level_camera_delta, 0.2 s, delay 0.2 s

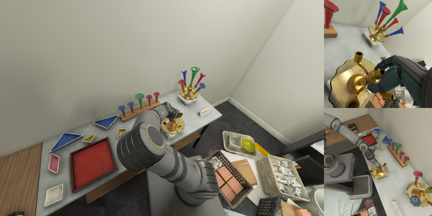R 93 616 439, 0 100 -1, 73 1 69, 38, tips 13 14 104, 20 65 106, 5 65 105. Camera 768, 2 76 65, 100 -3 0

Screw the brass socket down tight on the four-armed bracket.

R501500501500457500474t501510498i499493499m500494499
